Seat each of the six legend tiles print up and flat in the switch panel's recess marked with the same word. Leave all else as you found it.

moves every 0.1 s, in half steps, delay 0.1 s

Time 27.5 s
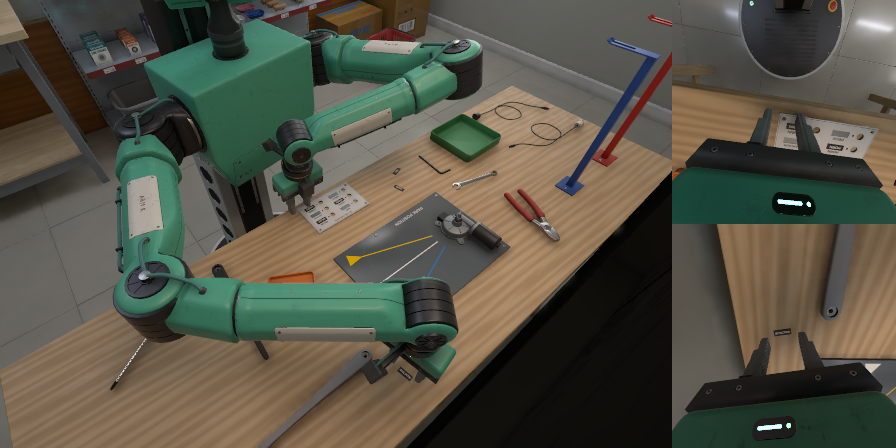C549 R529669305500600500425500566042e436617314 L475673407493599508579501561034e562598437

L495498508
hold
hold
hold
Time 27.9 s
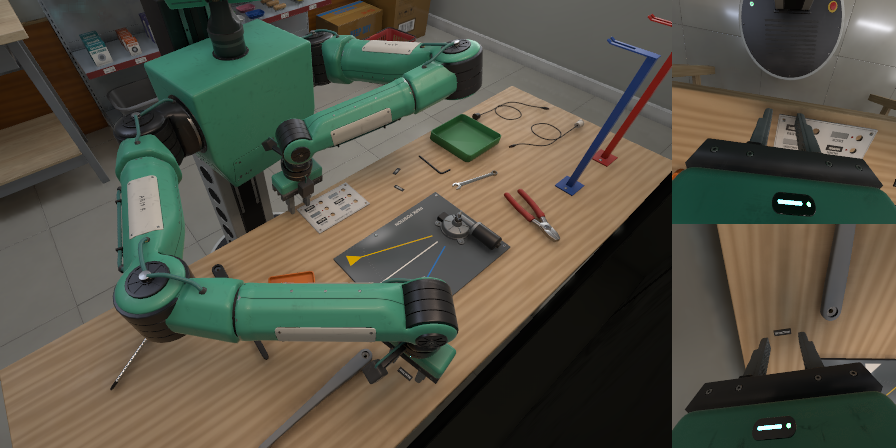C549 R529670305500600500425500566042e436617314 L474673408493599508579501561034e561598436

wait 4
L500488504
L506474505500498500508
L530456518498496498500
L559444533498494498500
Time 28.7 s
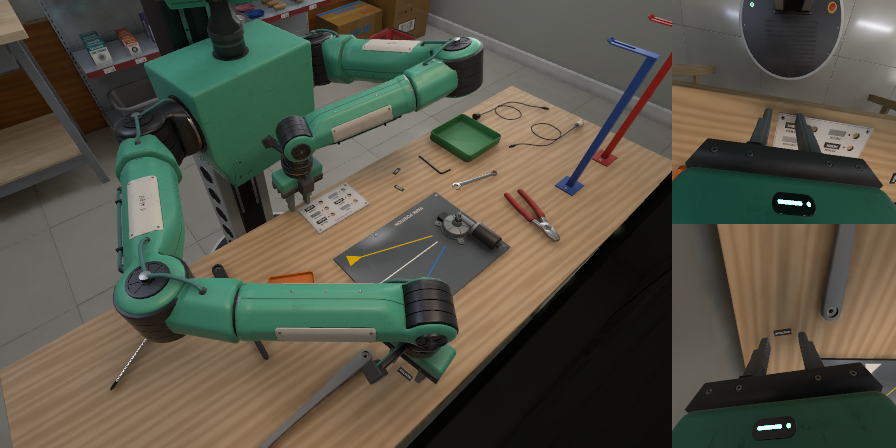C549 R529670305500600500425500566042e436617314 L475670408493599508579501562042e562596438

L589454551498490498500e564476615
L609474561498488496500e570494639
L620488564498488496500e565508655
L620494564498488496500
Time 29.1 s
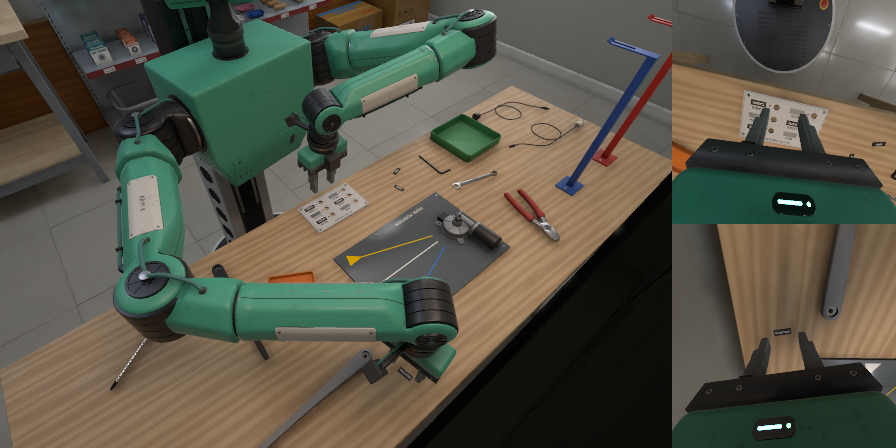C549 R529669305500600500425500566042e436617314 L493661417494600505574501567042e574591460

L620498564498486496500
L620502564498486494500
L620506564498488494500
L613514561498488494500e495536651
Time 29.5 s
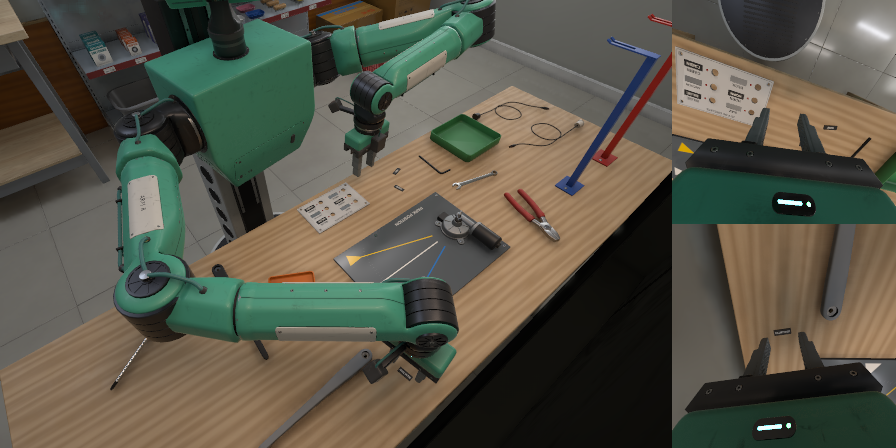C549 R529669305500600500425500566042e436617314 L519661431496600502567501574042e583597497

L591528551498488496500
L563538535500490496500
L531534515500494496500
L508522503500496496500
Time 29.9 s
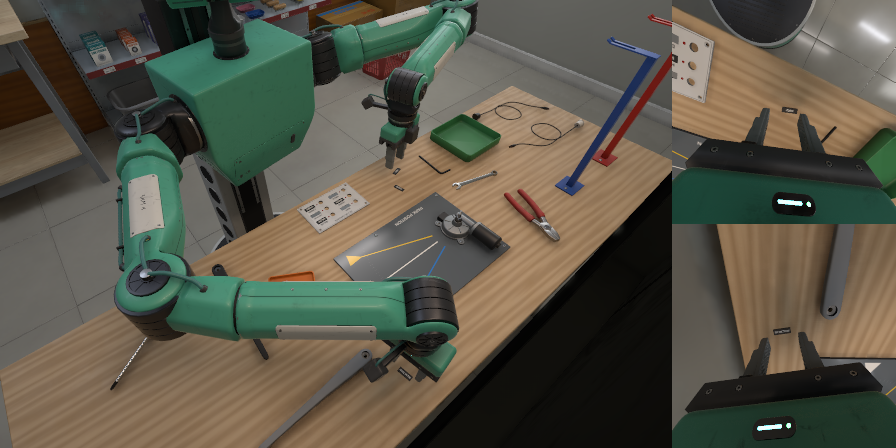C549 R529669305500600500425500566042e436617314 L539667442498600500561501579042e582605524

hold
L498502500
hold
hold
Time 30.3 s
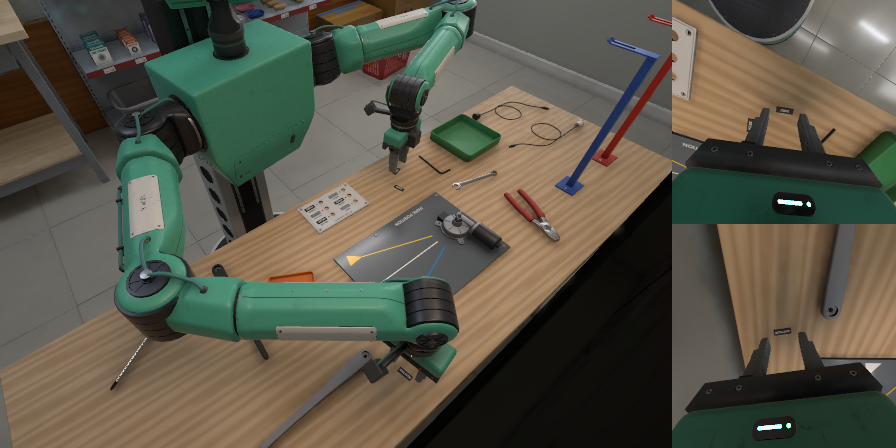C549 R529669305500600500425500566042e436617314 L540670442500600500560500580042e582607524

hold
hold
L496498500
hold
hold
L498498500
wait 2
L498504500
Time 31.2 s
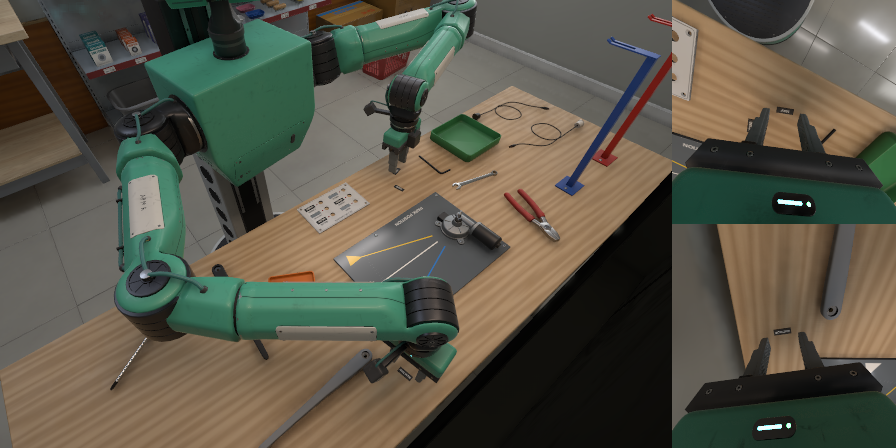C549 R529669305500600500425500566042e436617315 L540670442500600500560500580042e582607524

L500510502
L500516502
L498518502500498500496
L498516500
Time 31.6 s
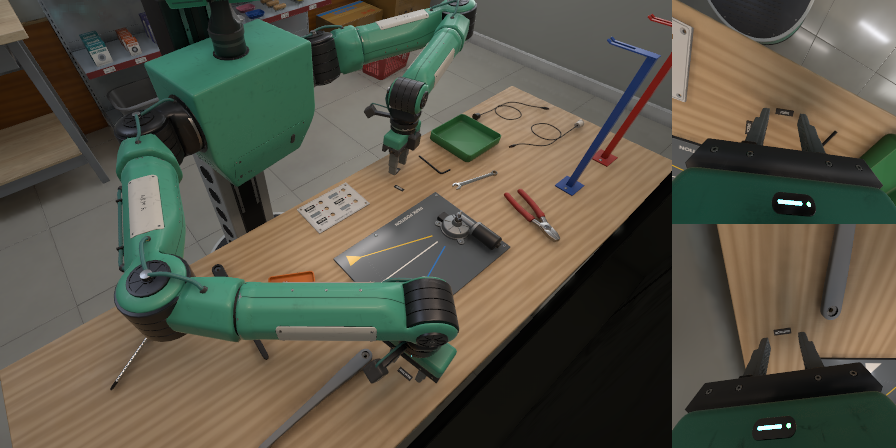C549 R529669305500600500425500566042e436617315 L540672442500600500560500580042e582608524

L498512500500500500500
L498508500
L498504500
hold
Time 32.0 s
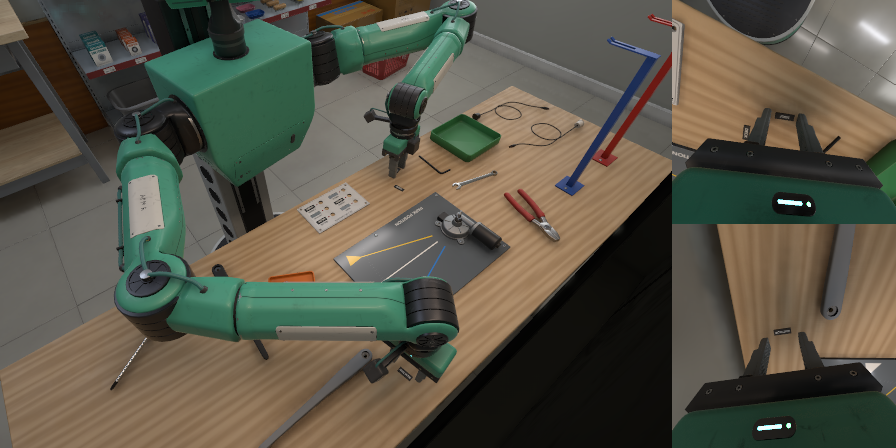C549 R529669305500600500425500566042e436617315 L540675442500600500559500581038e582609524

hold
L498502502500500500495
L498500502
L498500502500500500495
hold
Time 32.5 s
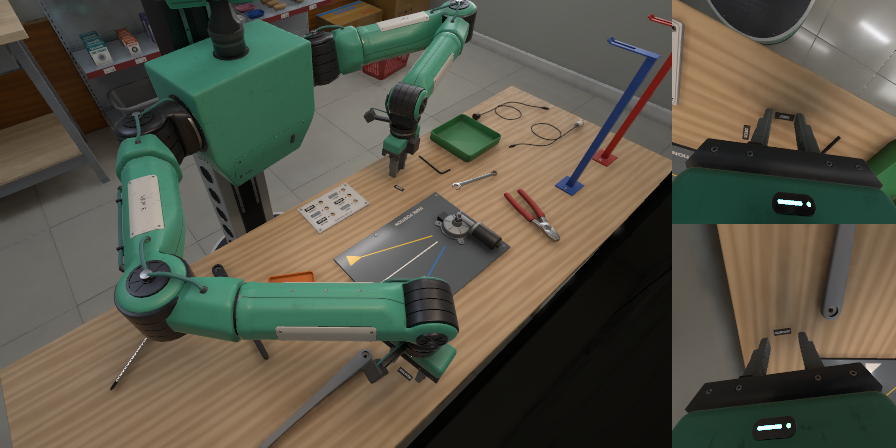C549 R529670305500600500425500566042e436617315 L540675442500600500559500581028e582609524

L498500500500500500495
hold
L498500500500500500495
L498500500500500500504
L498498500
L498486500
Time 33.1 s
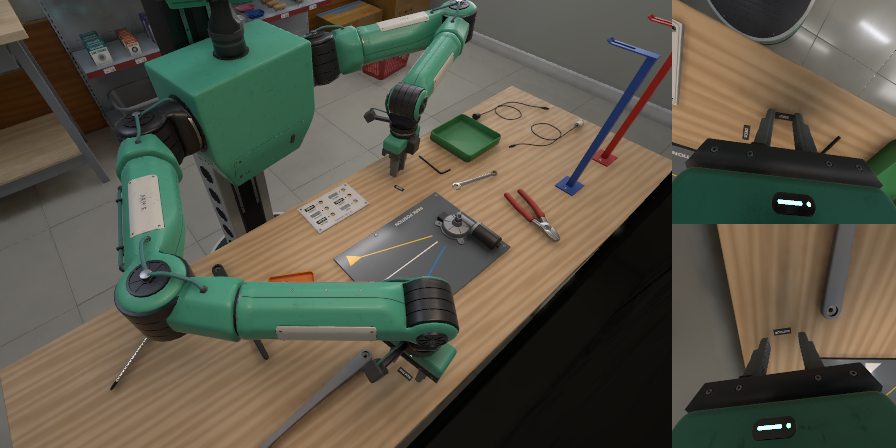C549 R529669305500600500425500566042e436617315 L540675442500600500559500581027e582609524

L494470497500502500500
L472444476500506500500e505464459
L446428452500512500500e509446417
L415444423500516498500e508442359
